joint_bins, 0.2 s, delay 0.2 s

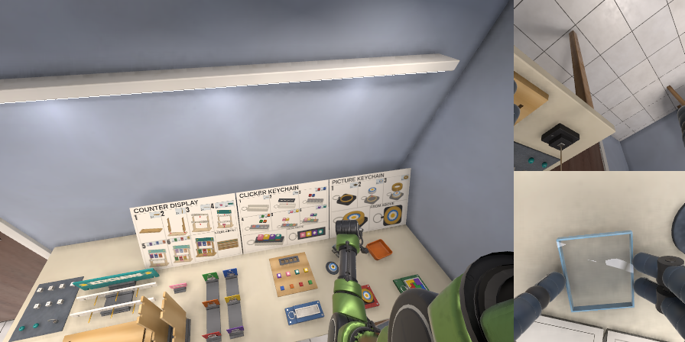R joints 28 5 85 -28 -60 -133, 468 -480 849, -1 0 -100, -38 92 1, 55, tips 0 -37 146, 12 35 147, -12 36 147. L joints 75 -20 125 -42 -69 -110, 93 581 977, 1 34 -94, -74 63 22, 126, tips 0 75 145, 12 -74 147, -12 -74 147. Torso joints 741. Base. Camera 113 -15 1751, 71 -13 -69, -18 -98 0

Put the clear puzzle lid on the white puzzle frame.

129 122 138 123 131 139 82 128 128 128 128 128 128 128 128 128 128 128 128 128 128 128 255 128 128 128 128 128 128 128 128 128 128 128 128 128
